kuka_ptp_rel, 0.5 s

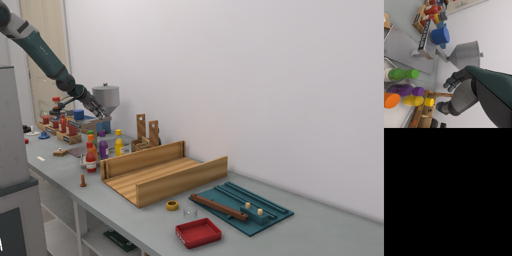R joints 81 23 118 -13 -47, 138 -580 218, -37 -44 -81, 70 -71 6, 37, tips 15 21 125, 24 73 125, 6 73 125. Torso joints 642. Base. Camera -1130 279 555, 62 -74 -26, -77 -64 0

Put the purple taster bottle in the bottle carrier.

PTP_REL {A1 -2.91, A2 1.85, A3 5.42, A4 -8.71, A5 -8.12}
GRIP(36.9)
